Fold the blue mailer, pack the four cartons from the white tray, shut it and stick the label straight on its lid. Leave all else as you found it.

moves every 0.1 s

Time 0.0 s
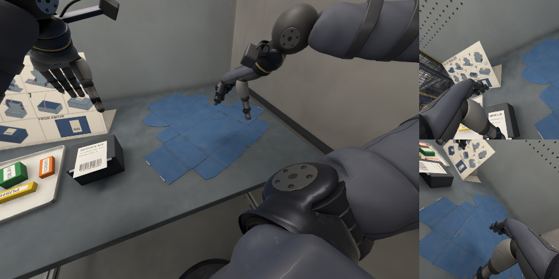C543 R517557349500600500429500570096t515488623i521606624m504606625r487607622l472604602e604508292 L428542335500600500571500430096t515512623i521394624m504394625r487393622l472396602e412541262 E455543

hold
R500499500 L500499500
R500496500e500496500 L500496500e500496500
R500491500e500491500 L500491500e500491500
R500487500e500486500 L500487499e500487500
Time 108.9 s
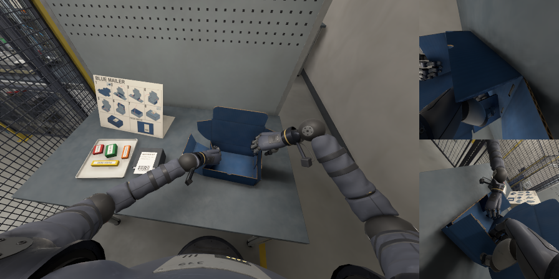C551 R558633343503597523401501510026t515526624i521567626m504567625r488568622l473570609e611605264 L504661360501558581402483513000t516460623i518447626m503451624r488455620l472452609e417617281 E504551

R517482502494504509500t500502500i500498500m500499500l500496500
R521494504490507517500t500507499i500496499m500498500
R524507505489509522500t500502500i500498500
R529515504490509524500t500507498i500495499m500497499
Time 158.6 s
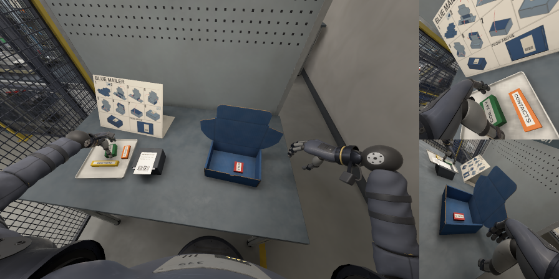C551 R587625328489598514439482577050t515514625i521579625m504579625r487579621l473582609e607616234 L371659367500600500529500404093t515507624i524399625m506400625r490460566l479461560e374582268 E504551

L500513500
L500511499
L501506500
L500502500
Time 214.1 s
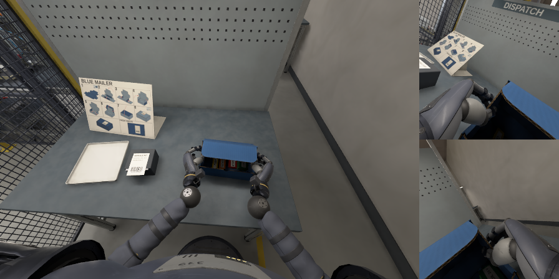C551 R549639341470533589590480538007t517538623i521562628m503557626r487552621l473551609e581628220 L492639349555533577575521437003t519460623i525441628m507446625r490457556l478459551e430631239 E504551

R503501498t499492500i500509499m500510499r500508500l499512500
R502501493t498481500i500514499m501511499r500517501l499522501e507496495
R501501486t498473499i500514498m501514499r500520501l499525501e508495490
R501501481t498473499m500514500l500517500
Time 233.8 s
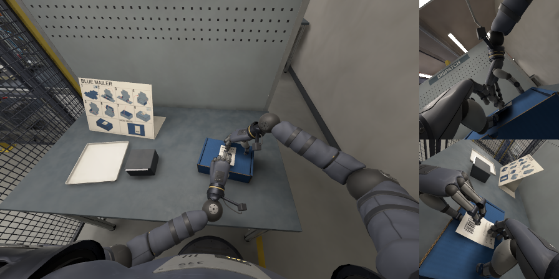C551 R532644353508600497408509539069t515505624i521590625m504588625r487589622l473592608e603591288 L519640339519550584489587451029t515478624i524434625m507434625r490460562l478460556e435631249 E504551

Rm499508502 Lt500501500r500500502l501501504
Lt500499500r500500502
Rm499509502 Lt500497500r500500502
R500505500i500499500m499509501 L500501500t500497500r500500502
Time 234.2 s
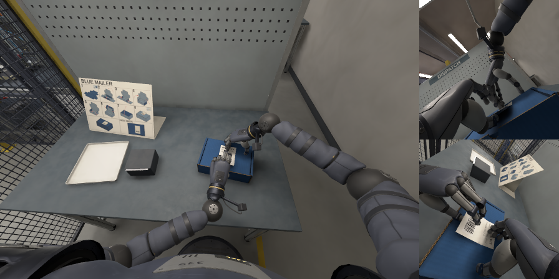C551 R532643353508600497408509539070t515505624i521590625m504588626r487589622l473592608e603591288 L519640339519550584489587451029t515477624i524434625m507433625r490460564l479461559e435631249 E504551

L500502500t500496500r500500502
Rm499510501 L499502499
R500505500 L499501497t500497500
L498500495
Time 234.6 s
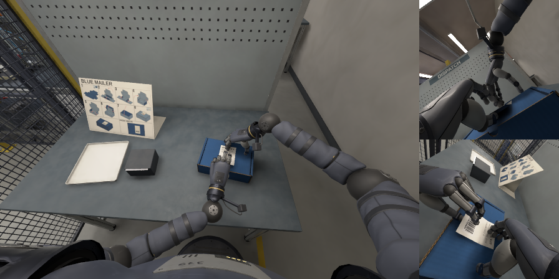C551 R532643353508600497408508539070t515505624i521589625m504589626r487589622l473592608e603591288 L519640338519550584489587451025t515473624i524434625m507433625r490460566l479461559e435631248 E504551

L498501491
Rm500508500 L497501486t499499500
L496500482
Rm500503500 L494500480
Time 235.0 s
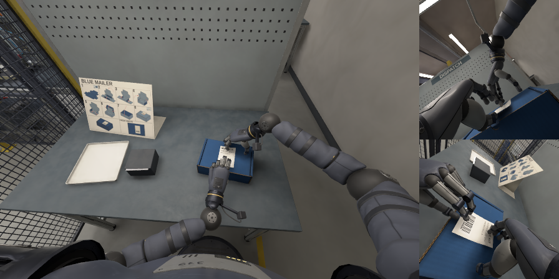C551 R532643353508600497408508539073t515505624i521589625m504595625r487589622l473592608e604591288 L517640331519550584489586451024t515472624i524434625m507433625r490460566l479461559e433631245 E504551

L494501478
Rm500500501 L494502478t500501500
Rm500500501 L495502481
Rm500499501 L496502487
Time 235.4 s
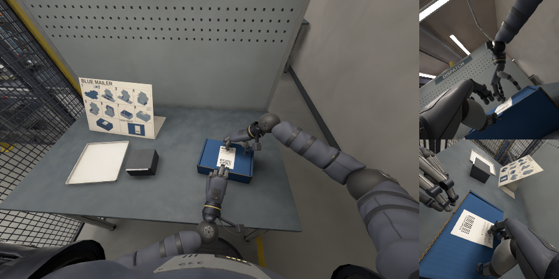C551 R532643353508600497408508539072t515505624i521589625m504594625r487589622l473592608e604591288 L515641322519550584489586451025t514473624i524434625m507433625r490460566l479461559e429631238 E504551

Rm500498501 L499501494
hold
Rm500497501
Rm500496501
hold
R502504498m500495501 L498499502t501504500i500495500m500496500
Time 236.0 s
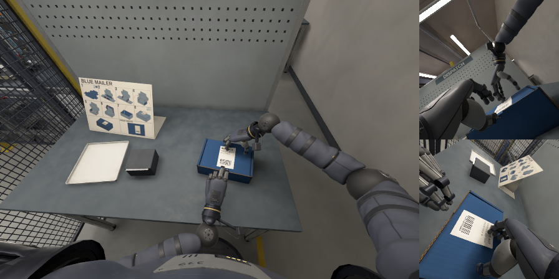C551 R532643353508600497408508539071t515505624i521589625m504593625r487589622l473592608e604591288 L515641321519550584489586451025t514473624i524434625m507433625r490460566l479461559e428630237 E504551

R500498497 L488493504499501500500t501510500i500489500m500490500
R499493497498499498500m501494501 L477486508498502500500e474493504
R498493500 L470485517498503501500
R498498502m500501499 L466487527498504501500
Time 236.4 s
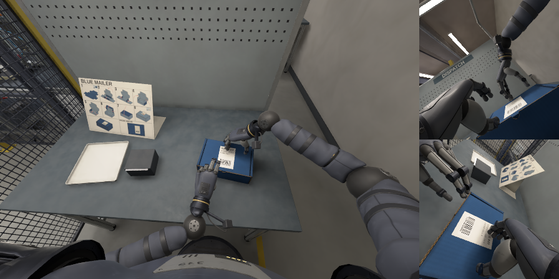C551 R532642352509599496408510538069t515505624i521589625m504587626r487589622l473592608e603590289 L504636326522553582486585449044t515482624i524423625m507424625r490460566l479461559e419628239 E504551

R499506502 L468491533499504500500
R500512501 L472495537500504500500
R501509500 L473497539500504500500
R503504499 L472497539500504500500
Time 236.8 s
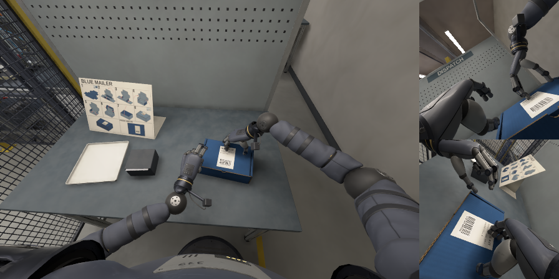C551 R531644353509600496408509538070t515505624i521590625m504588625r487589622l473592608e602591289 L491634343527553580483585450045t515483624i524423625m507424625r490460566l479461559e407623248 E504551

R503498499m500502501 L470497538500504500500
R505492499 L468496536499504500500
R514492498e511492496 L465494531498504500500e474479517
R520498495e515493492 L463493526498504501500e473476514
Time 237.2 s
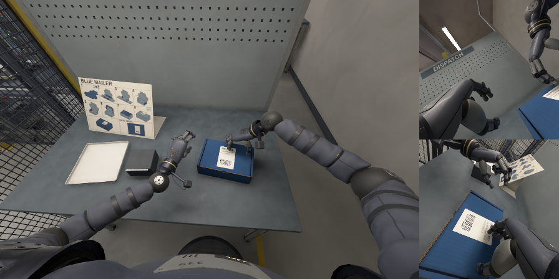C551 R536641352510599496408510538070t515505624i521589625m504590626r487589622l473592608e605589288 L477632357532555577479584449045t515483624i524423625m507424625r490460566l479461559e397615256 E504551

R514506496m500499500 L467494519499504501500e477479509
R505512498 L474496514499503501500
R501509500 L486499508
R501505500 L495500503
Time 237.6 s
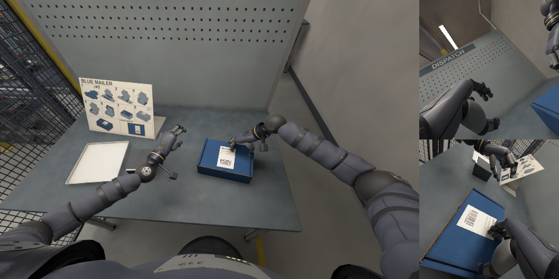C551 R538644352509600496408509538069t515505624i521589625m504588625r487589622l473592608e608589286 L468630363534556575477583449045t515483624i524423625m507424625r490460566l479461559e389608260 E504551

R500498498m500502501 L500501500500500500500
R497492495 L501500500
R485493487
R474498479
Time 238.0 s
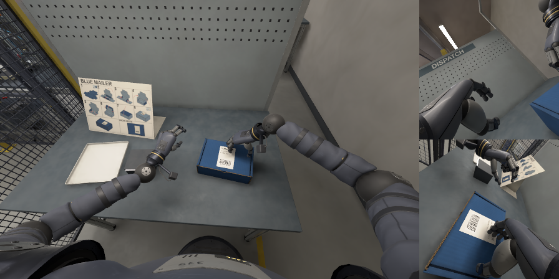C551 R533642347509599496408510538070t515505624i521589625m504590626r487589622l473592608e607589286 L467630362534556575476583449045t515483624i524423625m507424625r490460566l479461559e389608259 E504551

R480507483
R494512494
R500509500
R502505500m500501500
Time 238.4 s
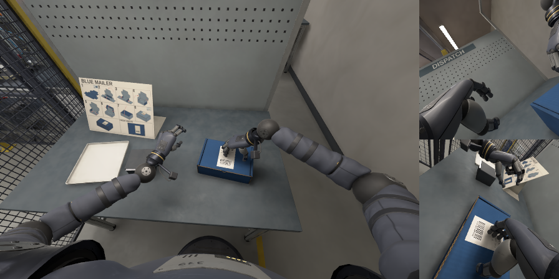C551 R530644345509600497408509538069t515505624i521589625m504588625r487589622l473592608e606591286 L468630362534556575477583449045t515483624i524423625m507424625r490460566l479461559e389608259 E504551

R502498499
R501492495 L500501501
R497492485
R495498476
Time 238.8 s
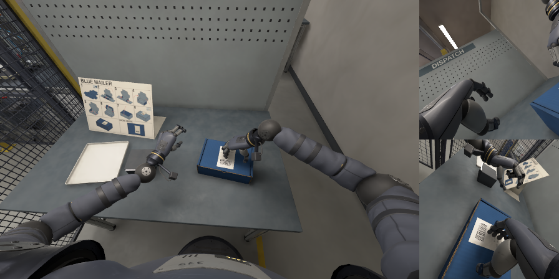C551 R529642339509599496408510538070t515505624i521589625m504590625r487589622l473592608e608591284 L468630362534556575477583449045t515483624i524423625m507424625r490460566l479461559e389608259 E504551

R497507481
R499512493
R500509500
R501504501
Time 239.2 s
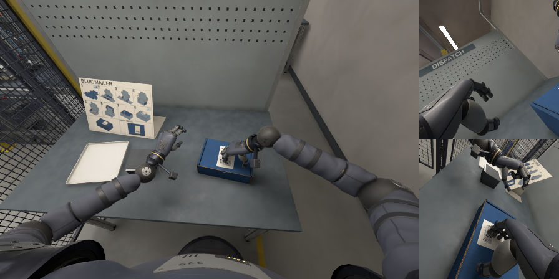C551 R528644337509600496408509538069t515505624i521588625m504588624r487589622l473592608e609592282 L468630362534556575477583449045t515483624i524423625m507424625r490460566l479461559e389608259 E504551

R501497500i500501500
R501491498m499502501
R499492492
R497499487
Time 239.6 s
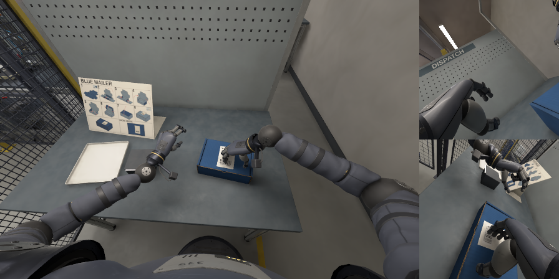C551 R528642334509599496408510538070t515505624i521589625m504590625r487589622l473592608e610591281 L468630362534556575477583449045t515483624i524423625m507424625r490460566l479461559e389608259 E504551

R498507490m500499500
R499512497
R500509500
R501504500
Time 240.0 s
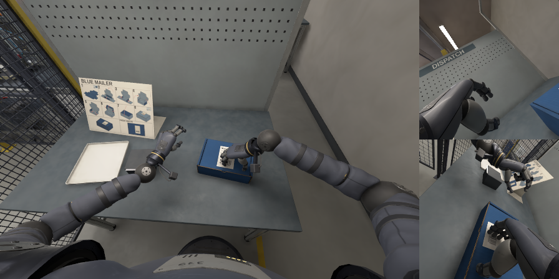C551 R528644332509600496408509538069t515505624i521589625m504588625r487589622l473592608e610593280 L468630362534556575477583449045t515483624i524423625m507424625r490460566l479461559e389608259 E504551

R501500500m500502501
R501494500
R501486500
R500480500
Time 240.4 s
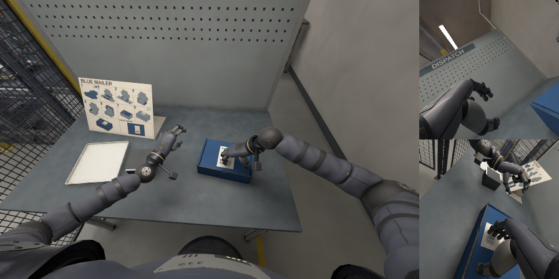C551 R528640332509599496408510538070t515505624i521589625m504590626r487589622l473592608e610592280 L468630362534556575477583449045t515483624i524423625m507424625r490460566l479461559e389608259 E504551

R500487500
R500495500
R500499500
hold
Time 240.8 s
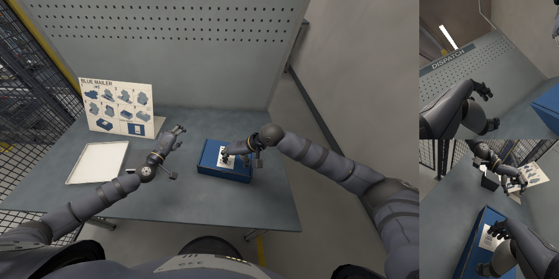C551 R528638332509599496408510538070t515505624i521589625m504590626r487589622l473592608e611590281 L468630362534556575477583449045t515483624i524423625m507424625r490460566l479461559e389608259 E504551

R502500500
R512497501501503502500
R525493502503506504500
R539489503504508505500e529485473
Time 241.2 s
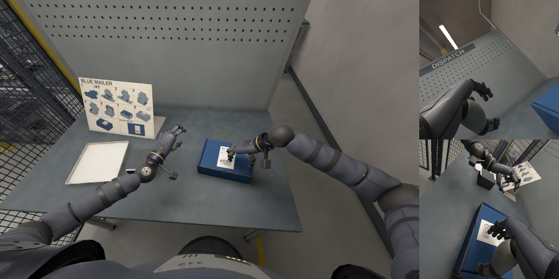C551 R535636333506600498410506544070t515505624i521589625m504590626r487589622l473592608e616589277 L468630362534556575477583449045t515483624i524423625m507424625r490460566l479461559e389608259 E504551

R548486503504510506500e533479467
R551485505504511507500
R551486504504511507500
R550486504504511506500
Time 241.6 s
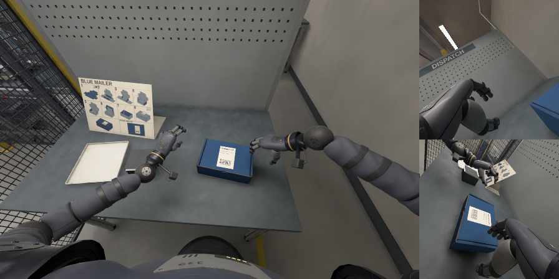C551 R557629335495600504419494558070t515505624i521589625m504590626r487589622l473592608e629579261 L468630362534556575477583449045t515483624i524423625m507424625r490460566l479461559e389608259 E504551

R546487504504511506500
R537490504503509505500
R526493503502506503500
R513496502
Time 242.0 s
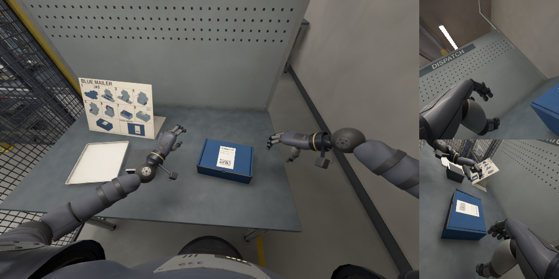C551 R572625337490599510427486567070t515504624i521589625m504590626r487589622l473592608e635572250 L467630362534556575477583449045t515483624i524423625m507424625r490460566l479461559e389608259 E504551

R504499500
R500500500500500500500
hold
hold
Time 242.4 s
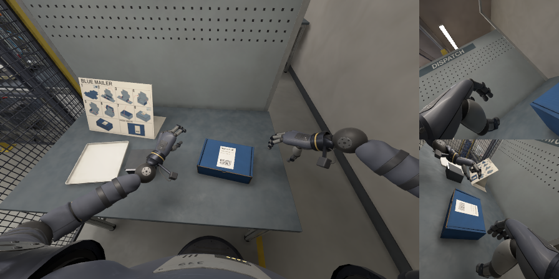C551 R572625337490599510427486567070t515505624i521589625m504590626r487589622l473592608e635571250 L468630362534556575477583449045t515483624i524423625m507424625r490460566l479461559e389608259 E504551

hold
hold
hold
hold
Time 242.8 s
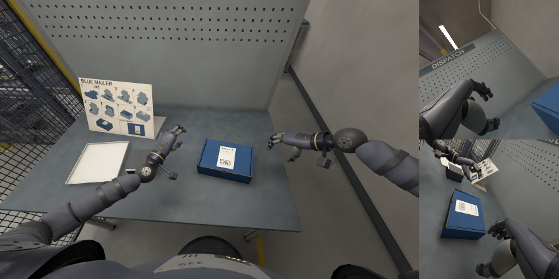C551 R572625337490599510427486567070t515505624i521589625m504590626r487589622l473592608e635571250 L468630362534556575477583449045t515483624i524423625m507424625r490460566l479461559e389608259 E504551

hold
hold
hold
hold
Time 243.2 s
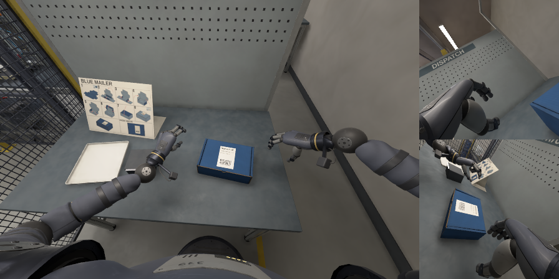C551 R572625337490599510427486567070t515505624i521589625m504590626r487589622l473592608e635571250 L468630362534556575477583449045t515483624i524423625m507424625r490460566l479461559e389608259 E504551

done
